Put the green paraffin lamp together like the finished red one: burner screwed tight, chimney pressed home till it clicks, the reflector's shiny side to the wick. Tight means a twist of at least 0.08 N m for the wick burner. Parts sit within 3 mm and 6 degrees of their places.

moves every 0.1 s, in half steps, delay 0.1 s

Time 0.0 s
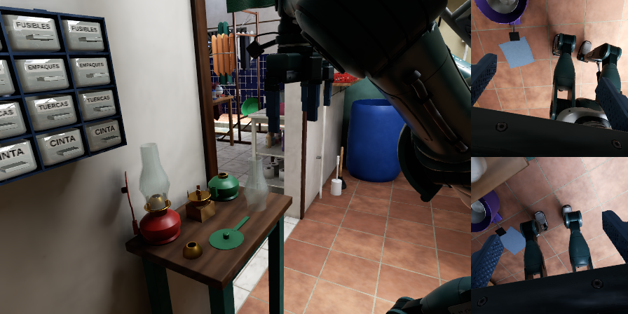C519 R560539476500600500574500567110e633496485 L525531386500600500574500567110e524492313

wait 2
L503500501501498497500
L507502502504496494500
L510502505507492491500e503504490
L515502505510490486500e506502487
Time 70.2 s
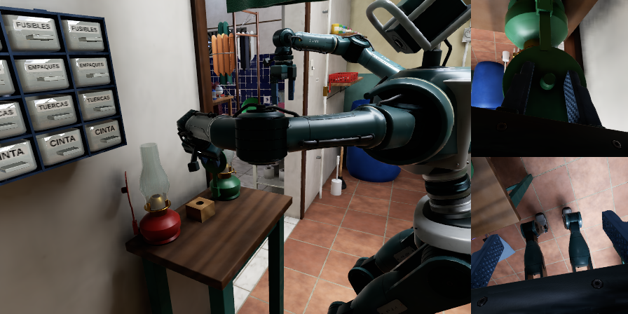C519 R540539519500600500562500579110e611496540 L473577468511572568408481535034e507531368

hold
L498480480
L499456460
L500436447
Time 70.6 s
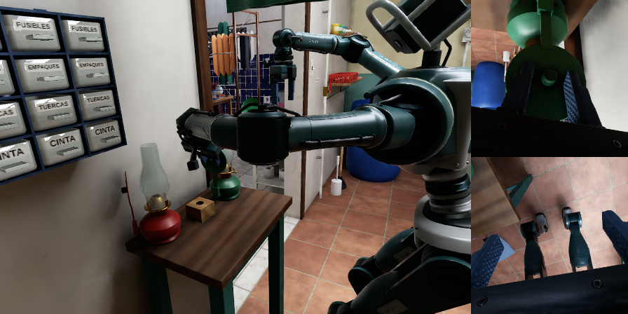C519 R540539520500600500562500579110e611496540 L473572464511572568408480535034e509530364

L506428442
L511432447
L511446459
L508470478
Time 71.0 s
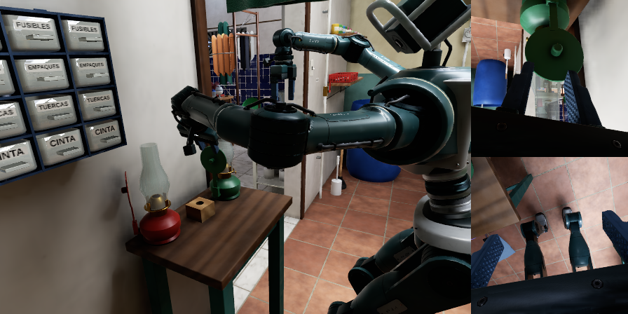C519 R540539519500600500562500579110e611496540 L475558453511572569409480535034e513528356

L503490493
L500500500
hold
hold
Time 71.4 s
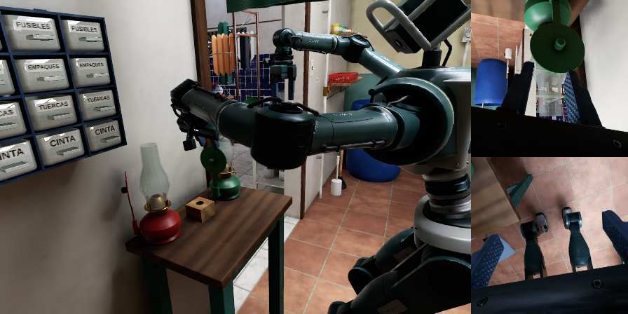C519 R540539519500600500562500579110e611496540 L475557452511572568409481535034e514528355

hold
hold
hold
hold
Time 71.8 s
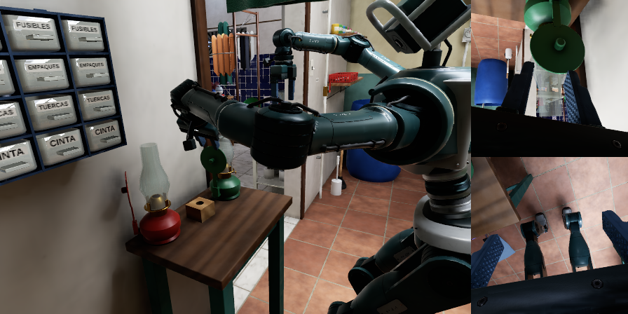C519 R540539519500600500562500579110e611496540 L475557452511572568409481535034e514528355

hold
hold
hold
hold
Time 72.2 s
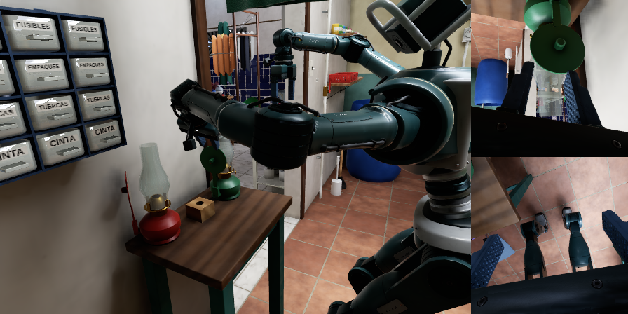C519 R540539519500600500562500579110e611496540 L475557452511572568409481535034e514528355

done
